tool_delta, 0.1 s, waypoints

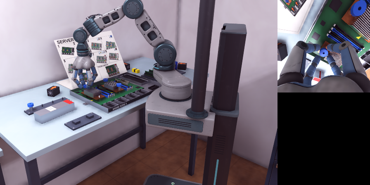R -282 518 1334, 0 100 0, 58 0 -82, 35, tips 0 -27 158, 27 0 158, 0 27 157, -27 0 157. Base. Camera 584, 0 39 92, 100 0 0

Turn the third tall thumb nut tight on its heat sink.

R500500500500500441490t500505500i495500500m500495500r504500500 B500500500
